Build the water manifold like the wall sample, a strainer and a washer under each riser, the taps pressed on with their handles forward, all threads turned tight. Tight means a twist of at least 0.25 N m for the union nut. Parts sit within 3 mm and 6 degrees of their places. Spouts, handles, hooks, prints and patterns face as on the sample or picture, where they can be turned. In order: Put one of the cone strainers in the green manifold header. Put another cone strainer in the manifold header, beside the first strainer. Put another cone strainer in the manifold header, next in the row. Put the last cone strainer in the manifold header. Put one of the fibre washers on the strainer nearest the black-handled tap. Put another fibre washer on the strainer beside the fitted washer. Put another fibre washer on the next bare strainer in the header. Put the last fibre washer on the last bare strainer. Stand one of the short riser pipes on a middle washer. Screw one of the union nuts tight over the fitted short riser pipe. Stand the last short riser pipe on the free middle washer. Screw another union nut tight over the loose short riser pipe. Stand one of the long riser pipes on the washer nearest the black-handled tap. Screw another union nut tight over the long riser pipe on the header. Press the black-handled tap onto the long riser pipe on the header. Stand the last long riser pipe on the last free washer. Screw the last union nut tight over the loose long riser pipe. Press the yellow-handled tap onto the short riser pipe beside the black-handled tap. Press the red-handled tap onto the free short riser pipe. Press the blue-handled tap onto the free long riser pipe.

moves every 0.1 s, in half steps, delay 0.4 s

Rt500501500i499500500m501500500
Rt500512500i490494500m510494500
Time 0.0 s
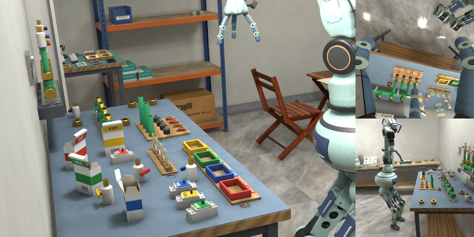C519 R552577698500600499504499400142t500418647i571541647m429541647e608494634

hold
Rt500510499i491495499m509495499
Rt500507499i491495499m509495499
Rt500506500i490495500m510495500
Rt500505500i490494500m510494500
Rt500506500i489494500m511494500
Rt500507500i490494500m510494500
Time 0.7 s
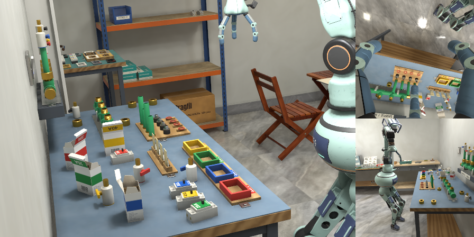C519 R552577698500600499504499400123t500430647i560535647m440535647e608494634

Rt500508500i490494500m510494500
Rt500509500i490494500m510494500
Rt500509500i490494500m510494500
Rt500509500i490494500m510494500
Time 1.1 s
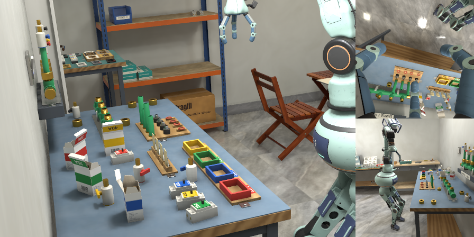C519 R552577698500600499504499400099t500438646i548528647m452528647e608494634

Rt500511500i490494500m510494500
Rt500512500i489494500m511494500
Rt500512500i489494500m511494500
Rt500512500i490494500m510494500
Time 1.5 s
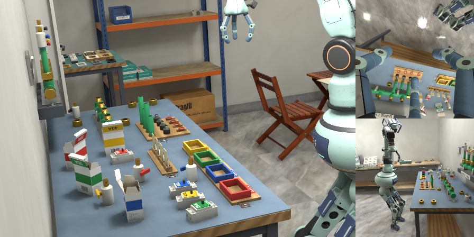C519 R552577698500600499504499400073t500449646i536521647m464521647e608494634

Rt500512500i495497500m505497500
Rt500512500i496498500m504498500
Rt500505499i492495497m508495497
Rt500519491i474485484m526485484
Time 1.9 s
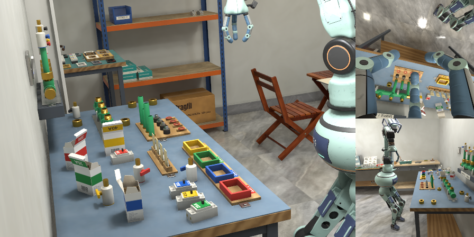C519 R552577698500600499504499400044t500463647i523514647m477514647e608494634

Rt500507498i492495496m508495496
Rt500518491i482489486m518489486
Rt500494505i511508506m489508506
Rt500492505
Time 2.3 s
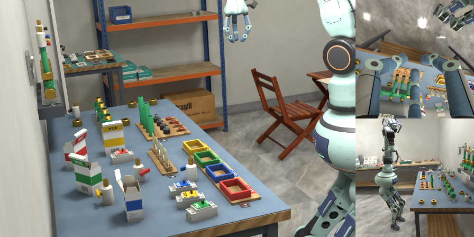C519 R552577698500600499504499400024t500477646i516509646m484509646e608494634

hold
hold
R500498500
R498486501e500486500
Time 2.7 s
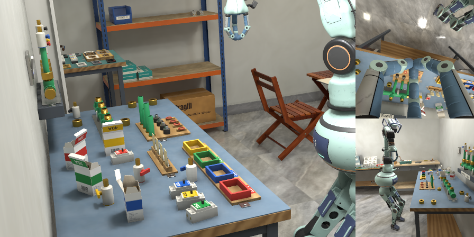C519 R552577698500600499504499400000t500489642i506502641m494502641e608494634

R497468499e501466502
R496456500501500502500e503450501
R496458500e501448504
R500472500e500458506
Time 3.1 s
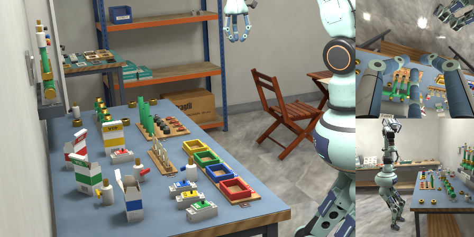C519 R552577698500600499504499400022t500481647i517509647m483509647e608494634

R504488500499500498500e498476505
hold
hold
R504498500
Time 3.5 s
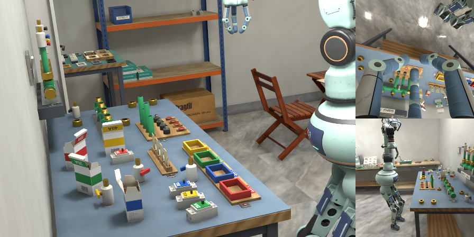C519 R552568697499600500504500400022t500481647i517509647m483509647e608485635

hold
hold
R497500499 B501499500
B502497501
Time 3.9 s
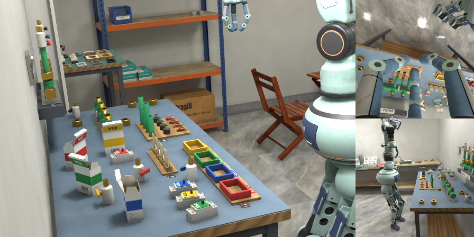C519 R552567698500600499504499400022t500481647i517509647m483509647e608482635

B503494502
B505490503
B507487504
B508485505
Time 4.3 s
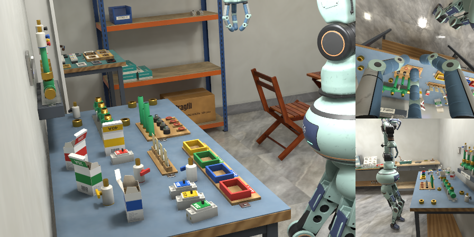C519 R552567698500600499504499400022t500481647i517509647m483509647e608482635

B509482506
B511479507
B512477507
B513475508
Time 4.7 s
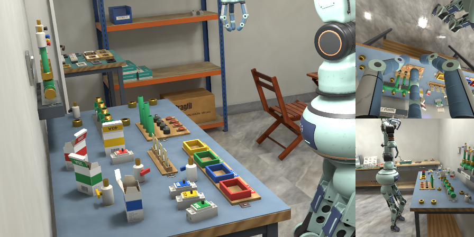C519 R549566701499600499504499400022t500481647i517509647m483509647e606482639

B515472509
B516470510
B517469510
B518467510
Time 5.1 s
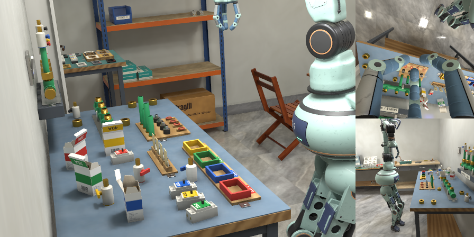C519 R543567708499600499506499400022t500481647i517509647m483509647e601482647

B518466511
B518464512
B520463512
B520462512
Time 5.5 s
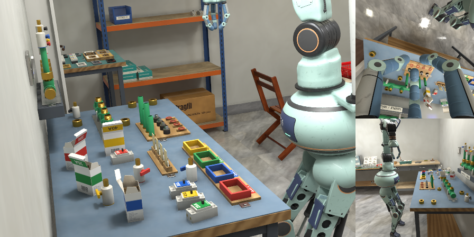C519 R533566718499600499509499400022t500481647i517509647m483509647e592482659

B520462512
B520462512
B521461512
B521461513
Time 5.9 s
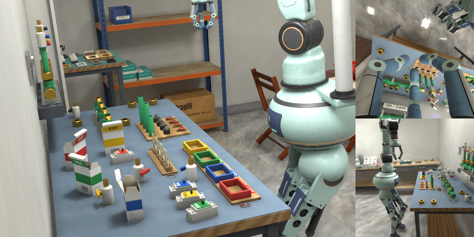C519 R521566730499600499513500401022t500481647i517509647m483509647e582482673

B521461513
B520462512
B519463511
B519465511
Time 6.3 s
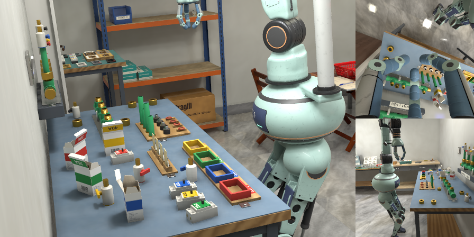C519 R507566743500600499517500401022t500481647i517509647m483509647e570482688

B519466511
B517468511
B517468510
B515470509
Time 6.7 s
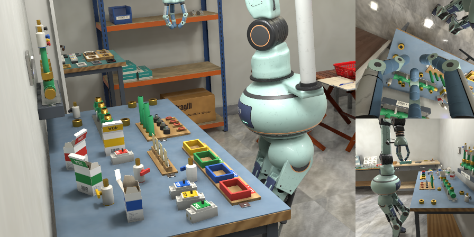C519 R492567755500600499520499402022t500481647i517509647m483509647e558482703

B514473509
B513476508
B512478507
B511479507
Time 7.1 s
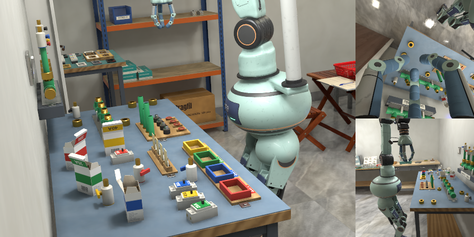C519 R479566765500600499523499403022t500481647i517509647m483509647e547482715

B509482506
B508485505
B506488504
B505491503
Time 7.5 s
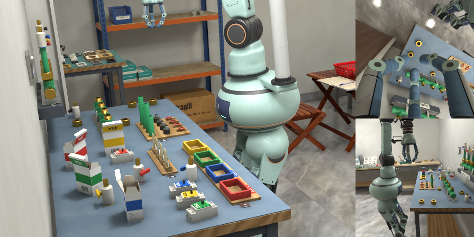C519 R470566772500600499526499403022t500481647i517509647m483509647e538482724

B503494502
hold
hold
hold
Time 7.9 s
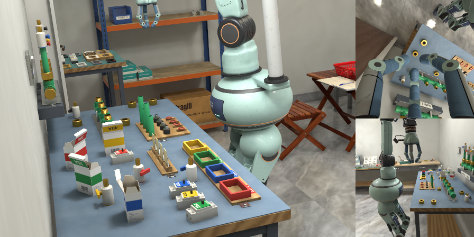C519 R463567776500600499527499404022t500481647i517509647m483509647e533482729

hold
hold
hold
hold
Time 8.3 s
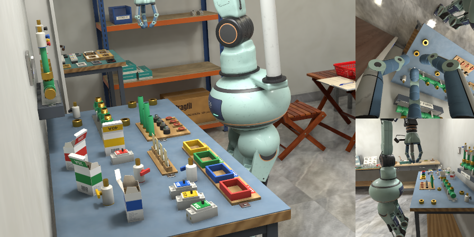C519 R462567777500600499528499404022t500481647i517509647m483509647e532482730

hold
E511499
E535498
E565496
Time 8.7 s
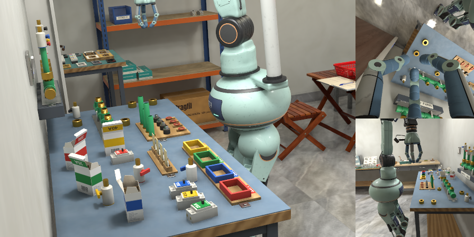C519 R462566777500600499528499404022t500481647i517509647m483509647e532482730

E585494
E583494
E559496
hold
hold
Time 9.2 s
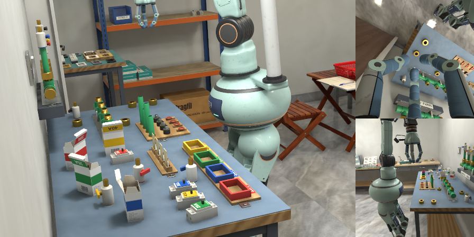C519 R462566777500600499528499404022t500481647i517509647m483509647e532482730

hold
hold
hold
hold
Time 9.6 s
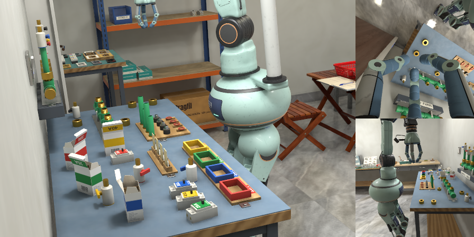C519 R462566777500600499528499404022t500481647i517509647m483509647e532482730

hold
R499500498
R494502492500504500500
R491506483500508500500
R484512470500512500500
R479514458500516500500
R475516446501520498500
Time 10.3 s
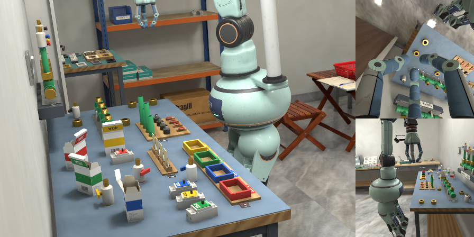C519 R462567777500600499527499404022t500481647i517509647m483509647e532482730

R474520435501526498500
R473524425500530500500
R474526415500532500500
R475528404500534500500
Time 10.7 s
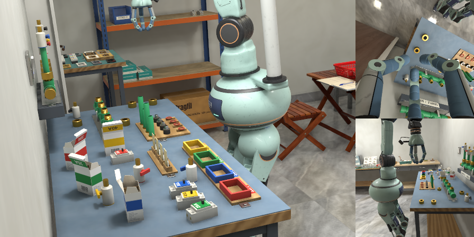C519 R458569769500600500517500401022t500481647i517509647m483509647e531482729

R479528399498536499500
R483530390500540500500
R493530387500542500500
R501530381499542502500
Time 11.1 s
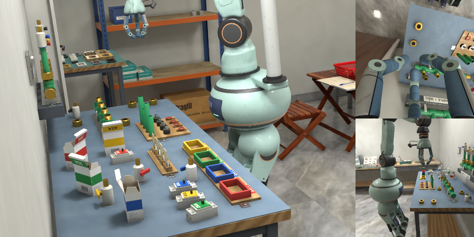C519 R453574752501600501494501400022t500481647i517509647m483509647e529482726

R508532379499544502500
R516530379498544501500
R524530382498544501500
R533528387498542501500
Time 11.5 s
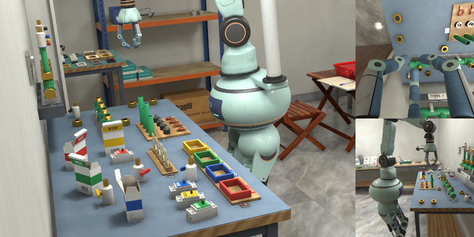C519 R450581728502600501464502407022t500481647i517509647m483509647e528483722

R539526393498540501500
R541524400498540501500
R545522407498538501500
R549520417498534499500
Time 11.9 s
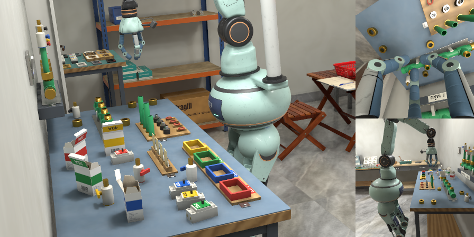C519 R454588701501600502436502423022t500481647i517509647m483509647e527483717

R548518425498532499500
R545516436498528501500
R542514446498524501500
R536510457498522499500
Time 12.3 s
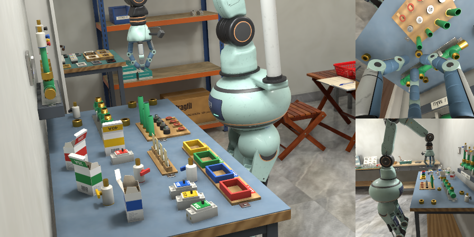C519 R464593680500600501417501445022t500481647i517509647m483509647e528483712

R531508468498516499500
R524506476498512499500
R515504486498508499500
hold
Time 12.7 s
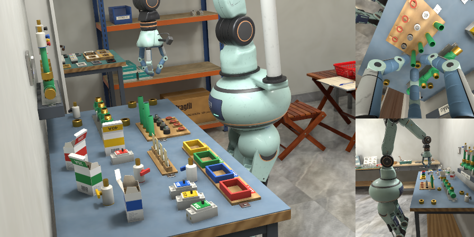C519 R473596666500600501407500463022t500481647i517509647m483509647e530483708

R501500498
hold
hold
R502512494
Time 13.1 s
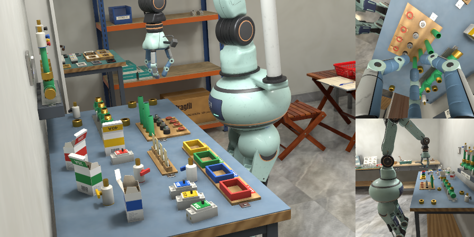C519 R478598662500600500404500471022t500481647i517509647m483509647e531483707

R502528486
R506548475
R509566465
R509580457
R510588455
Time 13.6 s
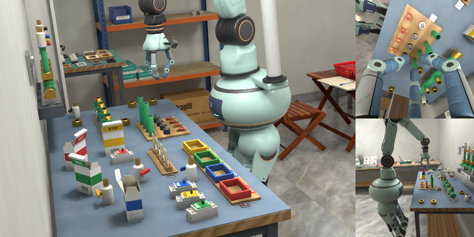C519 R478599661500600500404500471022t500481647i517509647m483509647e530483706

R509586465
R506578479
R503558490
R501538496
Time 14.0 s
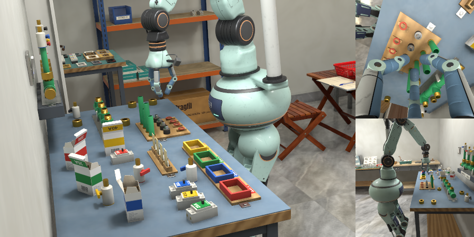C519 R480615653500600501404500471022t500481647i517509647m483509647e522488697

R500518500
R501506502498500499500
hold
hold
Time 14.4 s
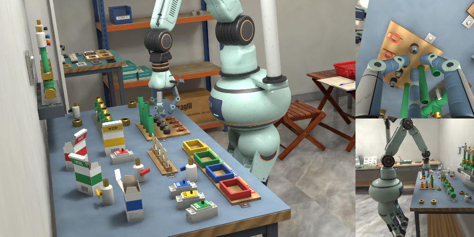C519 R481630649500600501404500471022t500481647i517509647m483509647e514496686

R500514500
R501528498
R501538498
R500540500
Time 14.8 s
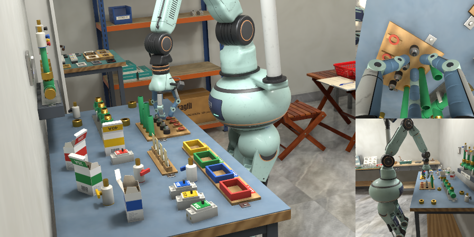C519 R481631649500600500404500471022t500481647i517509647m483509647e513497685

R500532500
R500520500
R500510500
hold
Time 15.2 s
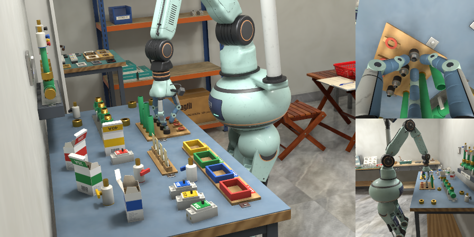C519 R481638648500600500404500471022t500481647i517509647m483509647e510500682

hold
hold
Rt500505500i495498500m505498500
hold
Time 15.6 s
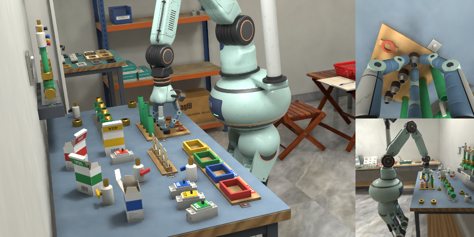C519 R481642649500600500404500471022t500481647i517509647m483509647e507503679

Rt500505500i495498500m505498500
Rt500505500i495497500m505497500
Rt500505500i495497500m505497500
Rt500502499i498499499m502498499
R500502500t500505497i494496496m507496496
Rt500508495i490494493m511494493
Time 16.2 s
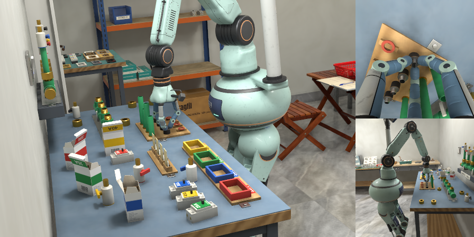C519 R481642649500600500404500471013t500486647i512507647m488507647e508503680

R500496500
R500488500
R500472500m510493494
R498456499
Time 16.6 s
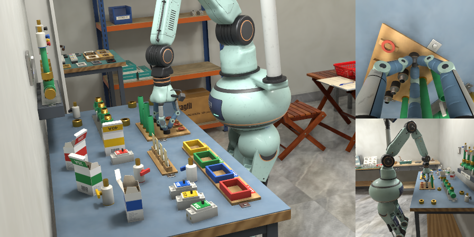C519 R481642649500600500404500471011t500487647i511507647m488507647e508503680

R494436500
R487418502
R474410503
R458414502
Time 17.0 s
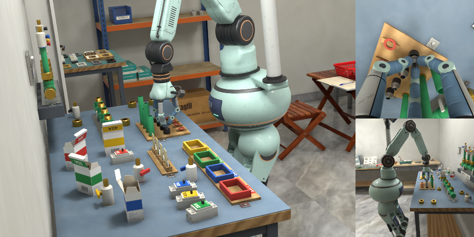C519 R481637649500600500404500471010t500488646i511507647m489507647e509501681

R439430502
R417450504
R405474504
R402496505
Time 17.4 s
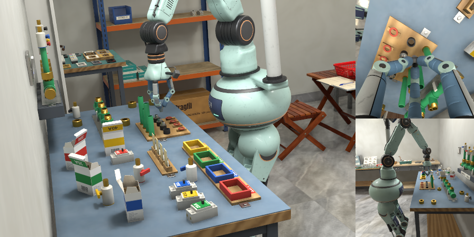C519 R477620649500600499404500471010t500488646i511507647m489507647e516493690

R402508505
R400514505
R405516504
R417514504
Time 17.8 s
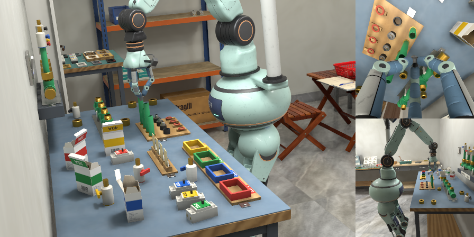C519 R458610650501600500404501471010t500488646i511507647m489507647e513493693

R438516504
R461518503t500506497i489495494m511493493
R481516500
hold
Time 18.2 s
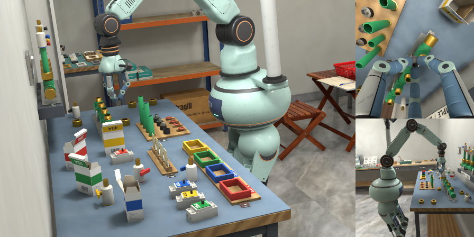C519 R437613651501600500404501471010t500488646i511507647m489507647e500503690

hold
hold
R500502500
R500508500
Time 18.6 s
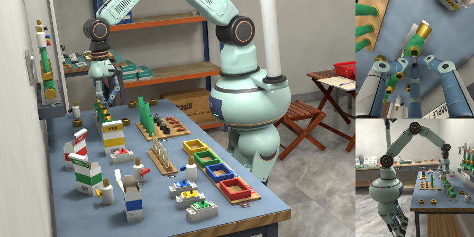C519 R429616651501600500404501471010t500487646i511507647m489507647e493509689

R500512500
R500512500
R500510500
R500510500
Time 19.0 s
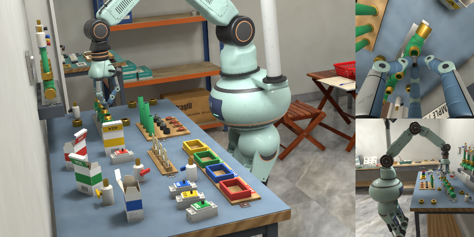C519 R429617651500600500404500471010t500487646i511507647m489507647e493509689

R500510500
R500510500
R500512500
R500512500
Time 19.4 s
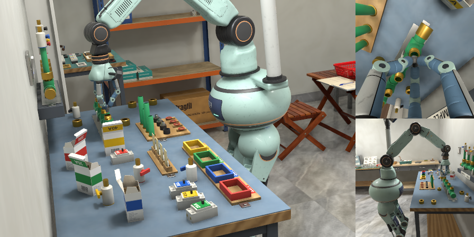C519 R430619651500600500404500471010t500487646i511507647m489507647e492510688

R500512500
R500512500
R500512500
R500510500
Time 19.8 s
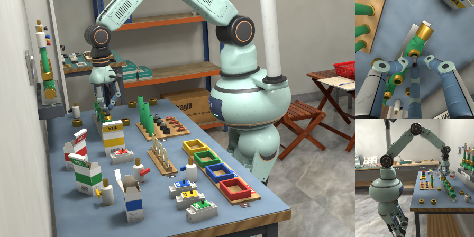C519 R429622651500600500404500471010t500487646i511507647m489507647e492511688

R500510500
R500510500
R500508500
R500500500
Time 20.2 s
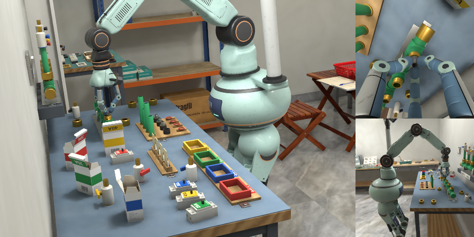C519 R430624651500600500404500471010t500487646i511507647m489507647e491512687

hold
R500500500
hold
hold
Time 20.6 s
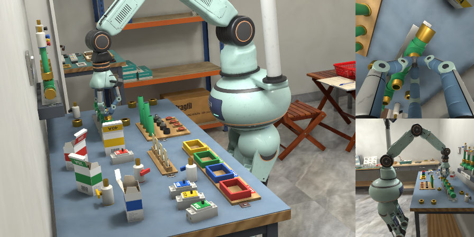C519 R429625651500600500404500471010t500487646i511507647m489507647e490513687

hold
Rt500504499i493496496m508495496
Rt500501500i498499499m502499499
Rt500499500i501501500m499501500
Rt500497499i503502500m497502500
Rt500495500i505503500m496502500
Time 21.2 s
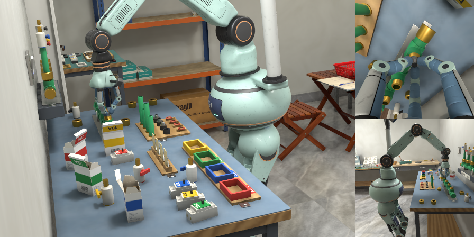C519 R430625651500600500404500471010t500487646i511507647m489507647e490513687

Rt500496500i504502500m496502500
Ri503501500
hold
hold
